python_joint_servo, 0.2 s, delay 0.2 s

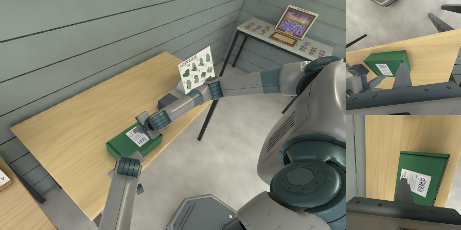R joints 51 10 -84 89 16 -85 -3, 655 21 117, 58 -7 -81, -81 9 -58, 0. L joints 36 53 -64 118 43 -56 52, 549 207 149, 39 -35 -85, 24 93 -27, 0. Torso joints 934. Base. Camera 252 479 910, 29 -62 -73, -82 -55 14
right.servo_j([0.893, 0.181, -1.469, 1.559, 0.284, -1.484, -0.055])
right.gripper.move(0.000)
left.servo_j([0.621, 0.932, -1.113, 2.062, 0.756, -0.985, 0.900])
left.gripper.move(0.000)
torso.move(0.934)
base.move(0.000, 0.000, 0.000)

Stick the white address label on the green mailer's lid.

right.servo_j([0.889, 0.160, -1.435, 1.415, 0.381, -1.379, -0.132])
left.servo_j([0.622, 0.932, -1.113, 2.061, 0.757, -0.986, 0.900])
